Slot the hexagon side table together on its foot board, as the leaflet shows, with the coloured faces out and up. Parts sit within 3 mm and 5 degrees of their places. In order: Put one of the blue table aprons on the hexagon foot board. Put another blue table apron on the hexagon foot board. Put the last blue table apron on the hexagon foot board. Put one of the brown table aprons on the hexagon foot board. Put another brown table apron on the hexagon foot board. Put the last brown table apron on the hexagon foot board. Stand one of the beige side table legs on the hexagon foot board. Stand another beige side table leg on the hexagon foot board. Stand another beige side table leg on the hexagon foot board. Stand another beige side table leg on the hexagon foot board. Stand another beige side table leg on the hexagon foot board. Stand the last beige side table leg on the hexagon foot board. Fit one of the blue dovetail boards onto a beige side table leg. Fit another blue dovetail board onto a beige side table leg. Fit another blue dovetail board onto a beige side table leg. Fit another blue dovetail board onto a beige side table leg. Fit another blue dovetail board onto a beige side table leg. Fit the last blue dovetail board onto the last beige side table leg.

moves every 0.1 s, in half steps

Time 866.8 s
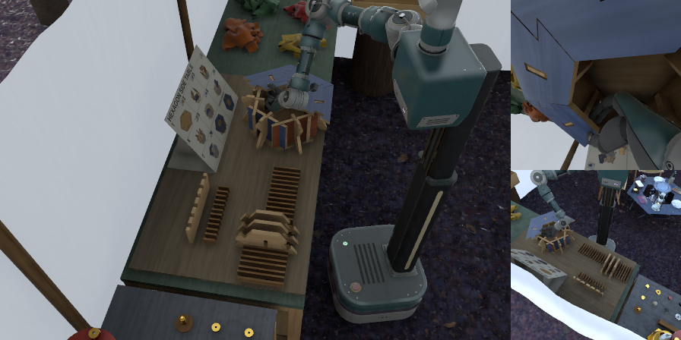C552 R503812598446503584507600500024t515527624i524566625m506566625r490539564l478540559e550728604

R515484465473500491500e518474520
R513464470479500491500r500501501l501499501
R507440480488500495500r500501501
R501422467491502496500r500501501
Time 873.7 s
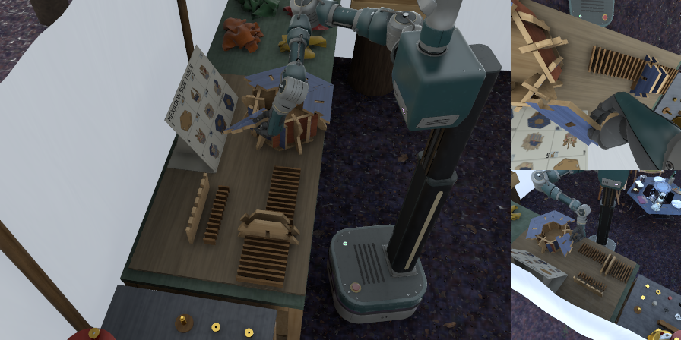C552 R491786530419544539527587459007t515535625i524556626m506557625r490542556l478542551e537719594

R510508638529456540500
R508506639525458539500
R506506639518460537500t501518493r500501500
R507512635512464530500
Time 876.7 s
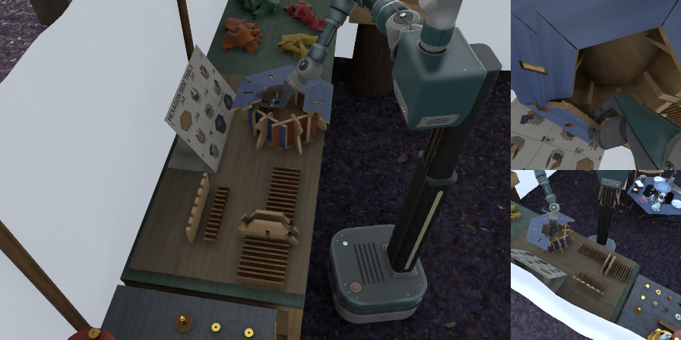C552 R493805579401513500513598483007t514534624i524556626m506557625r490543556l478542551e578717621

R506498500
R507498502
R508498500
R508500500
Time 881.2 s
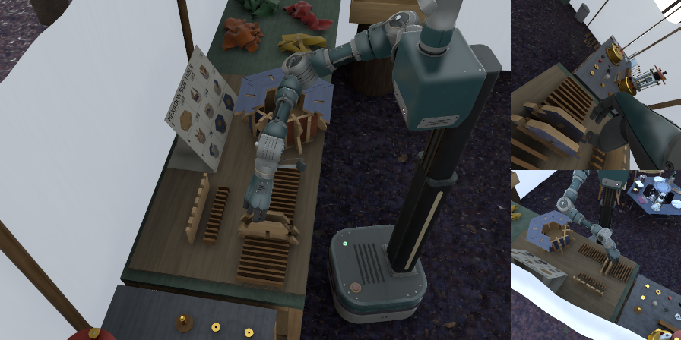C552 R492809450480598505483501401022t515529625i523565626m506565625r490540566l479539559e528749549

R499534498
hold
hold
hold
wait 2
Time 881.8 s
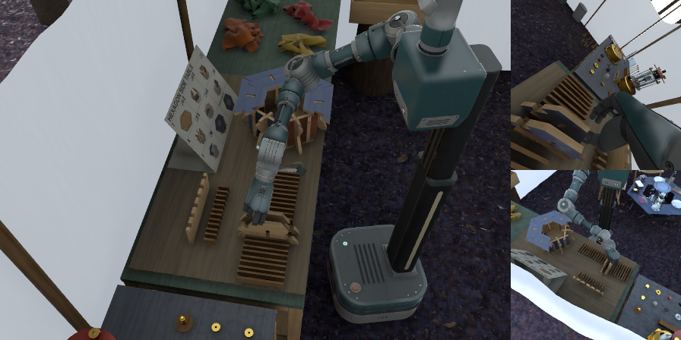C552 R492812450479598504483500401022t515529625i523565626m506565625r490540566l479539559e529752549

R504500501
hold
hold
R501500498
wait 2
R501504498
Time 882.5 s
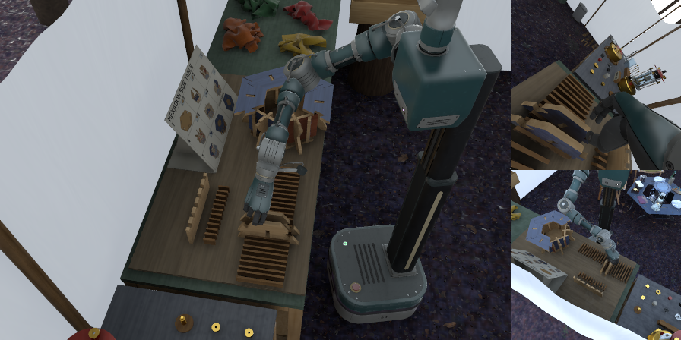C552 R492812450479598504483500401022t515529625i523565626m506565625r490540566l479539559e530752550

R501512498
R503526497
R503536495
R503536497
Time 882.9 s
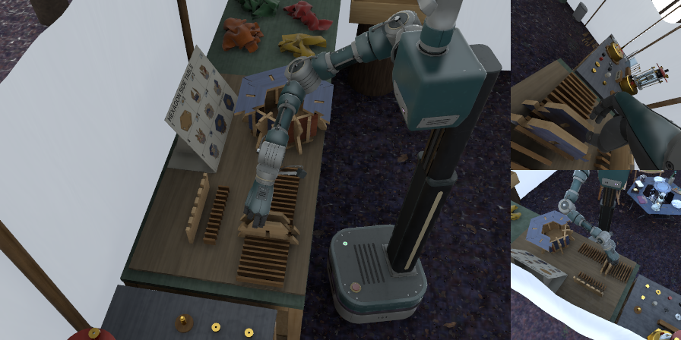C552 R492817450479598504483500401022t515529625i523565626m506565625r490540566l479539559e531754548

R501528498t500503500i500497500m500497500
R502520499t500506500i500494500m500495500
R502512499m500495500
Rt500505500i500494500m500495500
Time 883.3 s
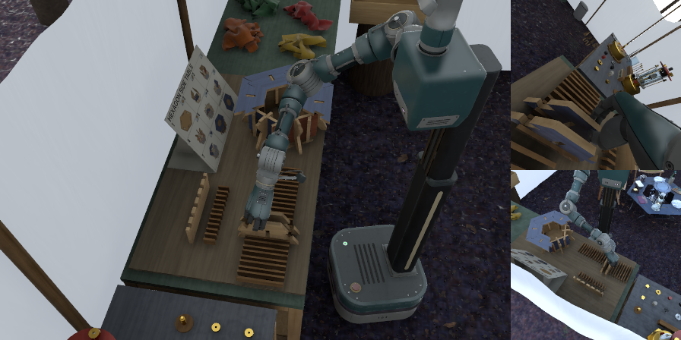C552 R492822450479598504483500401012t515533625i523560626m506560625r490540566l479539559e532756547

R503500497t500505500i500494500m500495500
Rt500500499i500494500m500499500
Rt500507497i500497498m500498498
Rt501515495i499495497m499495497r500500497l500501498
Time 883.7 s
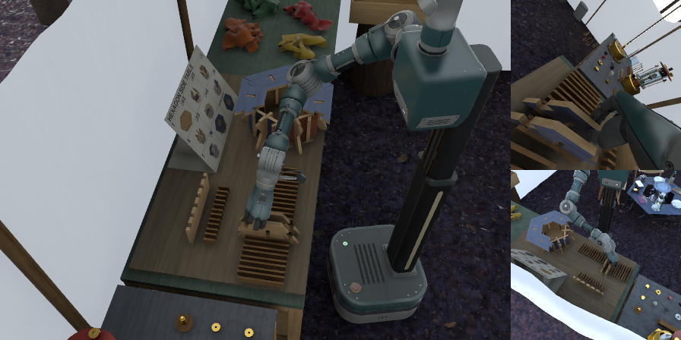C552 R492822450479598504483500401009t515533625i524557626m506558625r490540566l479539559e532756547

R502496499t502520493i498493496m499493496l501500497
R502488499t502518494r500500497l501500497
R501474498i498491497m500492497r500500497l501500498
R501458498r500500497l500500498
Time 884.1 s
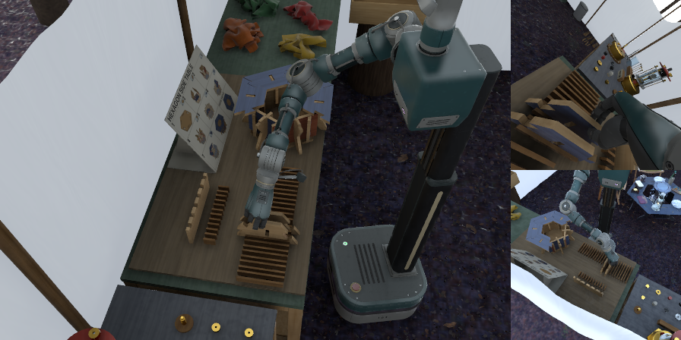C552 R492820450479598504483500401007t515536624i523558625m506558625r490540562l479539556e531755548

R502436499r500500497l500500498
R504412499e479460514
R502390501r500501497l500501498e473448515
R504376507e472442520
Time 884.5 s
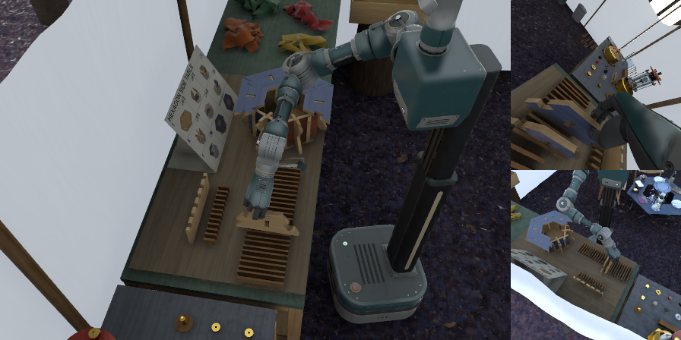C552 R492803450479598503483500401007t515536624i523558626m506558625r491540559l479540554e528748551

R508388529506510498500e479448528
R513414557512528497500r499501499l500501498e487456537
R514450575519546495500
R511476578525558493500
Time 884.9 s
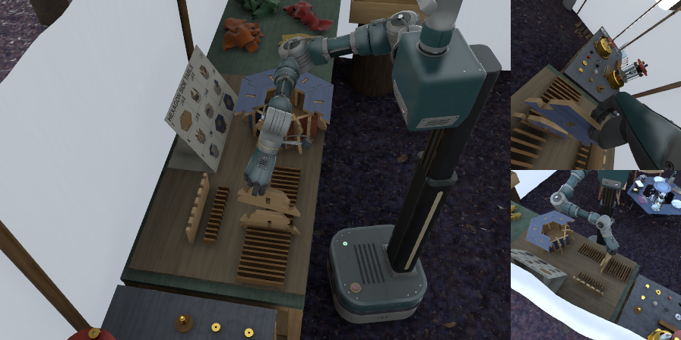C552 R493786461482597513467507406007t515536624i523558626m506558625r490541557l478541551e525740558

R508496570528566488500r500501499l500501499
R507502566529570486500
R506504562526570483500
R504504561525568479500
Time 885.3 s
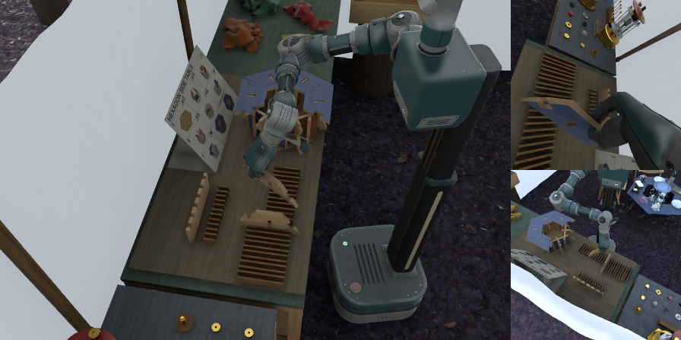C552 R495785476502594535430526433007t515536624i523558626m506558625r490542556l478542550e524738557

R503504559522568475500
R503504559520568474500
R503504559516570473500e500498500
R503506559513568472500e495478512
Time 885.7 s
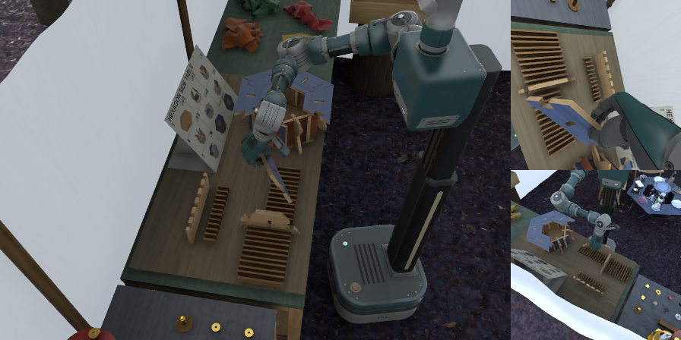C552 R497785488536585538415546476007t515536624i523558626m506557625r490542556l478542550e524738556

R501504560509568471500e492458523
R502504562506568469500e492450531
R504502561502568470500e499456542
R506502561499568471500e509480549
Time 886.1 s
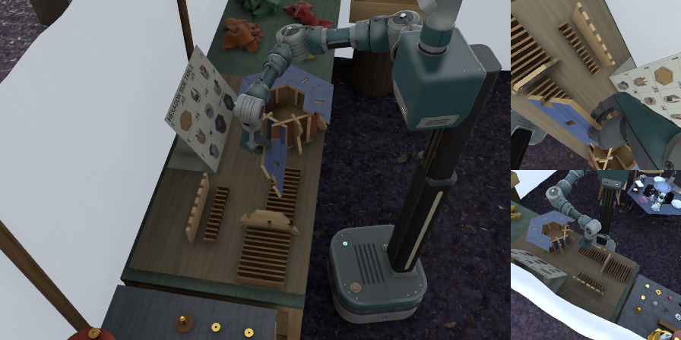C552 R498786500566573517425563518007t516536624i523558626m506557625r490542556l478542550e523729562

R506502562494568471500e519502555
R506502562490568472500
R509504564486568473500
R511504563483568476500
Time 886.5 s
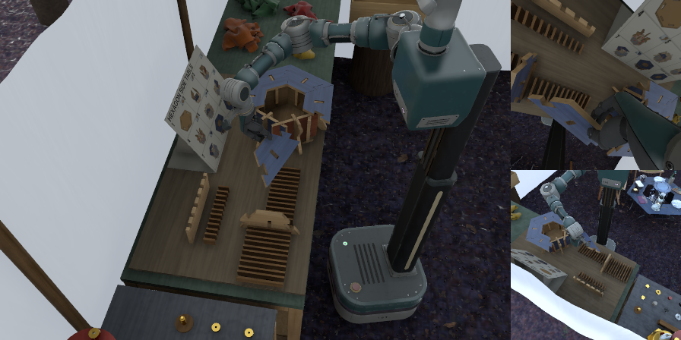C552 R499786511578559478454578543007t516535624i523558626m506557625r490542556l478542550e528731575

R513504565482568478500
R515502564480568480500
R517502564477568483500
R517504564476568486500
